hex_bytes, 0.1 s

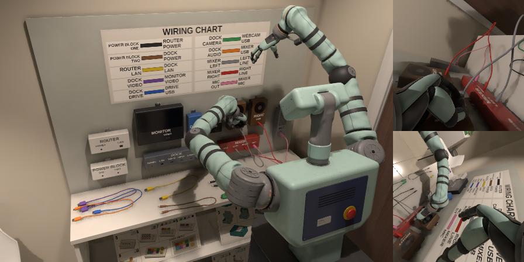R 292 316 1215, 12 85 52, -98 19 -7, 81, tips 13 -10 103, 18 89 104, 3 90 105. L 213 686 1286, -13 92 37, -94 0 -34, 1, tips 17 -29 89, 15 -48 93, 6 -38 53. Base. Camera 921, 0 48 88, 100 -1 0

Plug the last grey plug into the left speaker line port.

8008008008008008000008008008008008008008008008008077FD78A800800800F397FE8147FB7F87F07FC800800800800800800
